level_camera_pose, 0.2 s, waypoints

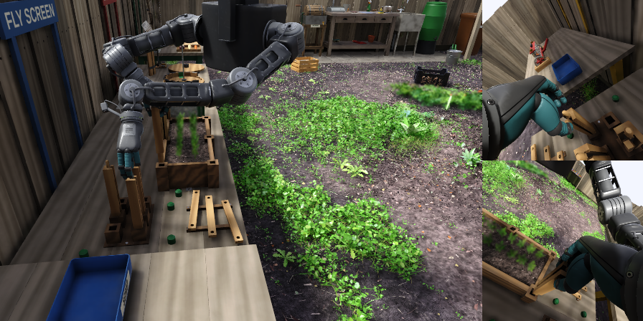R -299 435 1174, -1 100 0, 99 1 13, 22, tips 15 25 125, 25 62 126, 6 63 125, -10 43 55. L -320 503 873, 0 100 0, -14 0 99, 43, tips 15 -17 124, 23 -76 126, 7 -75 125, -10 -40 66. Base. Camera 1481, 1 47 88, 100 -2 0
R425609543499600500599501513022t500500500i500500500m500500500r500500500 L420626468500600500486500599043t500500500i500500500m500500500r500500500 B500500500

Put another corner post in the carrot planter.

R426612544498600502600502509008t504530490i497483494m500488495 L420634468500600500486500599036t500496500i500506500m500505500r500501500
